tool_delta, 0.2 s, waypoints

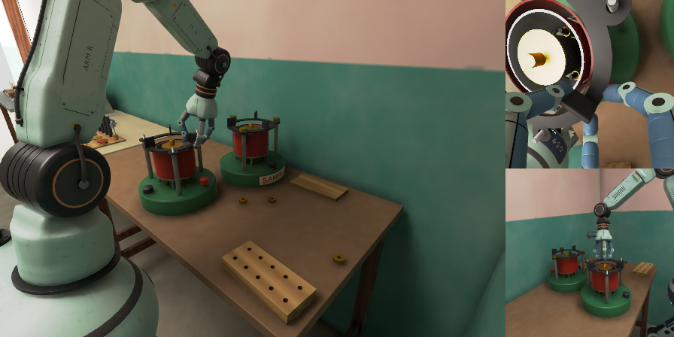R -186 295 836, -30 95 6, 93 31 -22, 36, tips 0 -29 148, 21 13 145, -20 13 146. Base. Camera 506, -1 43 90, 100 2 0

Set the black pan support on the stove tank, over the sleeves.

R500500499501500501505t500497500i503502500m497502500 B500500500
